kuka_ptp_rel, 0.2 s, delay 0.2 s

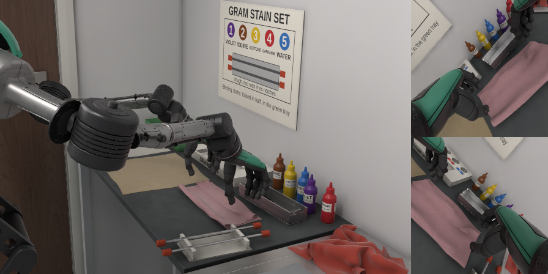R joints 64 53 -77 88 -123 45 -152, 581 -228 911, 1 1 -100, 96 27 2, 43, tips 15 18 124, 21 76 125, 4 76 125, -12 76 122, -28 78 109. L joints 47 6 -52 76 14 -71 38, 574 -38 907, 2 1 -100, -98 20 -1, 43, tips 15 -18 124, 21 -75 125, 4 -76 125, -12 -76 122, -28 -78 109. Torso joints 335. Base. Camera -12 -1218 1422, 43 85 -31, 90 -45 1

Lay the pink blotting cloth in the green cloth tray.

R: PTP_REL {A1 -1.49, A2 2.40, A3 -0.18, A4 2.96, A5 -1.55, A6 -1.75, A7 1.03}
R: GRIP(31.9)
R: SET_thumb({thumb_x 0.7, thumb_y 4.8, thumb_z -0.5})
R: SET_index({index_x 0.0, index_y -2.0, index_z 0.0})
R: SET_middle({middle_x 0.0, middle_y -1.1, middle_z 0.0})
R: SET_ring({ring_x 0.0, ring_y -1.3, ring_z 0.0})
R: SET_little({little_x -0.1, little_y -2.2, little_z 0.0})
L: PTP_REL {A1 -2.45, A2 0.99, A3 -0.78, A4 3.54, A5 -3.15, A6 -0.94, A7 3.24}
L: GRIP(31.9)
L: SET_thumb({thumb_x -0.2, thumb_y -4.3, thumb_z -0.5})
L: SET_index({index_x 0.0, index_y 2.1, index_z 0.0})
L: SET_middle({middle_x 0.0, middle_y 0.9, middle_z 0.0})
L: SET_ring({ring_x 0.0, ring_y 1.0, ring_z 0.0})
L: SET_little({little_x 0.0, little_y 2.1, little_z 0.0})
